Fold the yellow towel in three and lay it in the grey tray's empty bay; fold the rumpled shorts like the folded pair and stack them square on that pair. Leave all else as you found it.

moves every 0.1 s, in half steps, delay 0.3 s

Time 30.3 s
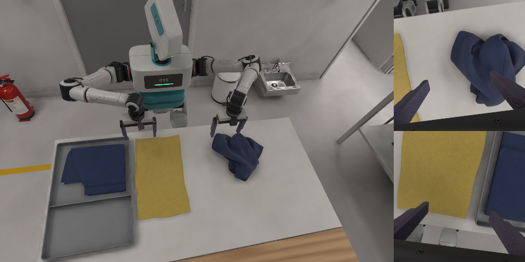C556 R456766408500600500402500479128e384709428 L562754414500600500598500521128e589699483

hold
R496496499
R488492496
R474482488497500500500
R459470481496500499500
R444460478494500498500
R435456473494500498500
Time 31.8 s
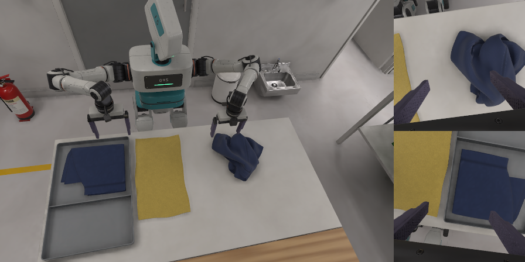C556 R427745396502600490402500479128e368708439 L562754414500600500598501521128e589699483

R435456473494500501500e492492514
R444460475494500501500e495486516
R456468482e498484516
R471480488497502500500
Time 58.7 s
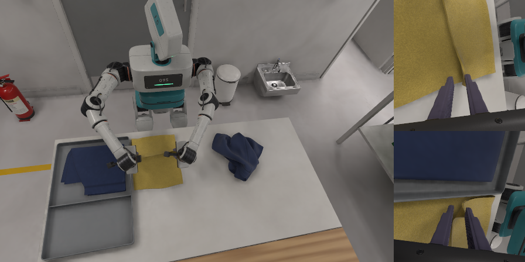C556 R450794392500586551485449585024e407722417 L501794401479586547485450585024e536728441

R510486444466500495500 L508486446466498499500
R511492443466500495500 L510490444466498499500
R512502438471500495500 L512500438471498498500
R511510436476500495500 L511510436475498496500
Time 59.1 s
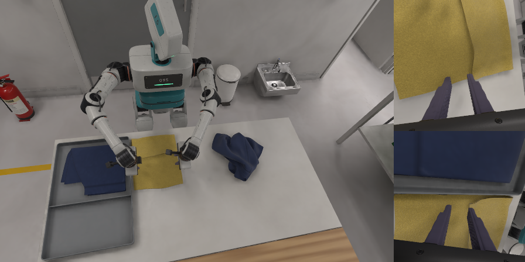C556 R453790380503595530483471594034e405716419 L504790389479595525484471595034e542719444

R512518438481500495500 L510520437480500497500
R510520444482500497500e515506497 L508520443482500497500
R508518460487500497500 L506516459487500497500
R504510475491500498500 L504512475491500498500
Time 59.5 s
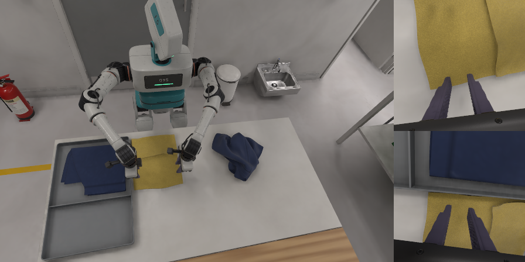C556 R455791366507599510482491598034e406717419 L506791376481598505483492598034e542719444

R501506488 L501506488
hold
hold
L500500500
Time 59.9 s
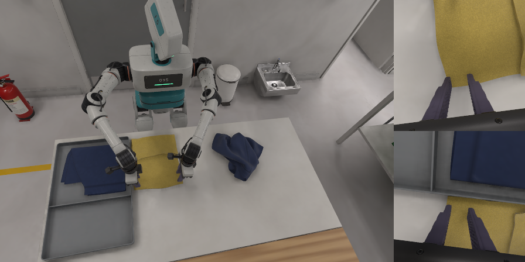C556 R457794359509600502482499598034e408718418 L507794368483598497483500598034e540722443

hold
R498506499 L500508497
R498514499 L500514497
R498518499 L500516497
R498518499 L500516497
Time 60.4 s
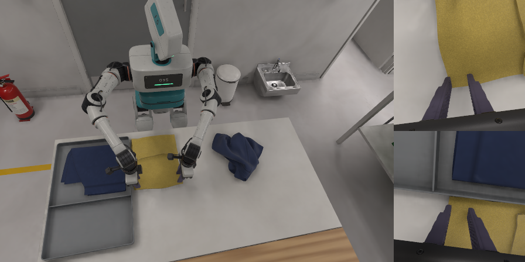C556 R457794359509600502482500598034e408718418 L507794368483598497483500598034e539723442

R500516497 L498518499
R500516497 L501516498
R500510500 L501510498
hold
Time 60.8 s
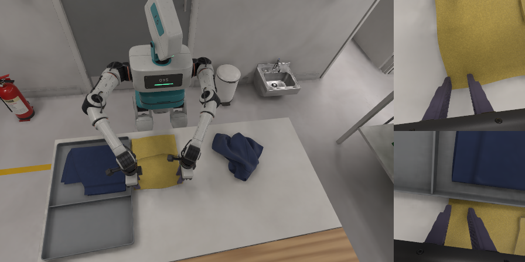C556 R456798358508600502482500598034e408720418 L507798368483598497483500598034e539725442

hold
hold
hold
R500504500 L500502500
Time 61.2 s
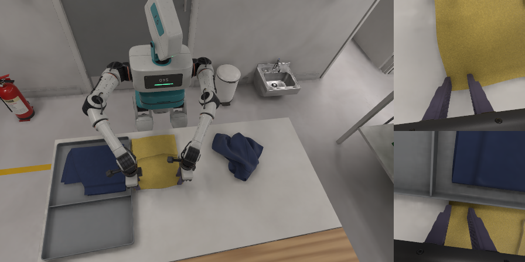C556 R456800358508600502482500598034e408721417 L507800367483598497483500598034e539726442

R500506500 L500504500
R500506500
R500504500 L500504500
R500506500
L500504500
